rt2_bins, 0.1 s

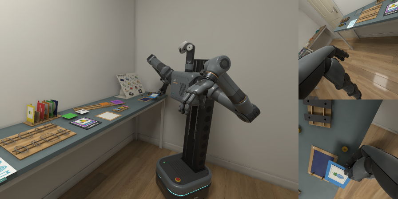R 46 -512 864, 90 29 -34, -30 -18 -94, 0, tips 17 43 122, 24 55 124, 6 53 124, -14 43 56. L 386 468 1046, 0 0 -100, -100 0 0, 96, tips 17 13 122, 29 -106 123, 6 -107 125, -18 -107 121. Base. Camera 830 963 1257, -40 -88 -27, -91 41 3

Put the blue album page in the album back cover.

0 135 123 128 126 128 128 255 128 128 128 128 128 128 128 128 128 128 128 128 128 128 128 128 128 128 0 128 128 128 128 128 128 128 128 128 128 128 128 128 128 128
